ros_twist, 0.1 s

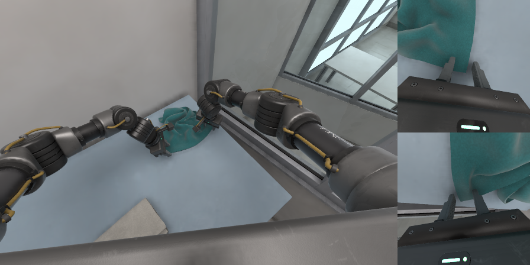R 639 -115 824, 23 -9 -97, 54 84 5, 39. L 529 90 824, 10 -33 -94, -99 -13 -6, 39. Base. Head -6 56. Camera 121 -7 1550, 55 -6 -83, -10 -99 0

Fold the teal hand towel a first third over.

right_twist: {linear: {x: 0.000, y: 0.000, z: -0.013}, angular: {x: 0.00, y: 0.00, z: 0.00}}
right_gripper: {position: 0.039}
left_twist: {linear: {x: 0.009, y: -0.002, z: -0.013}, angular: {x: 0.00, y: 0.00, z: 0.00}}
left_gripper: {position: 0.039}
cmd_vel: {linear: {x: 0.000, y: 0.000}, angular: {z: 0.00}}
head: {pan: 0.00, tilt: 0.00}
